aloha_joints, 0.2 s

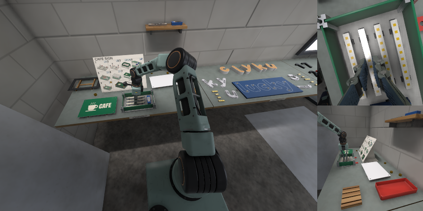R joints 7 62 41 77 -33 49 -54, 601 228 31, 0 19 -98, 100 1 0, 13. Torso joints 378. Base. Head -8 50. Camera -4 124 690, 63 -9 -77, -15 -99 0
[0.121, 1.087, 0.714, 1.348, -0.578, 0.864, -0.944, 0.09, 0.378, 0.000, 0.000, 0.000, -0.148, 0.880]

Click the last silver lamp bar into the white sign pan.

[0.121, 1.085, 0.715, 1.346, -0.576, 0.869, -0.945, 0.00, 0.379, 0.000, 0.000, 0.000, -0.147, 0.879]
